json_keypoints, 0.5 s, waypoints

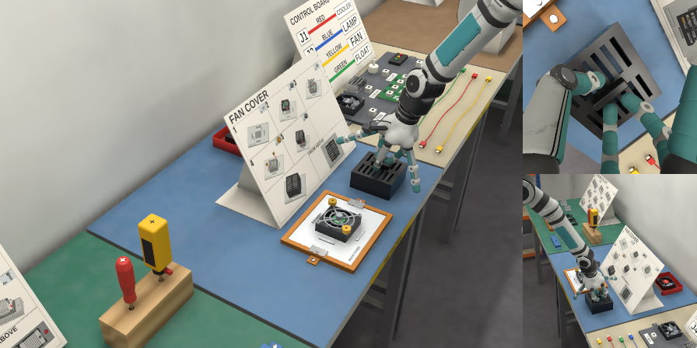R 597 120 70, 26 15 -96, 37 -93 -4, 28, tips 0 -22 146, 113 -37 129, 13 18 147, -13 18 146, -112 -36 130. Base. Camera -206 1064 922, 66 -46 -59, -58 -81 -1
{"arm": {"points": [566.3, 102.7, 184.2, 588.1, 142.6, 70.6, 606.1, 97.8, 68.6], "thumb": [0.0, -22.3, 146.4], "index": [112.6, -36.6, 129.3], "middle": [12.8, 18.0, 146.5], "ring": [-12.6, 18.1, 146.3], "little": [-112.2, -36.2, 129.6]}, "base": [0.0, 0.0, 0.000]}

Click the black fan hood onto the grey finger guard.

{"arm": {"points": [566.5, 102.2, 182.9, 590.3, 137.7, 69.1, 604.7, 101.8, 67.5], "thumb": [0.0, -17.3, 146.4], "index": [112.5, -36.6, 129.4], "middle": [9.9, 14.0, 146.5], "ring": [-10.5, 14.0, 146.2], "little": [-111.9, -36.2, 129.8]}}
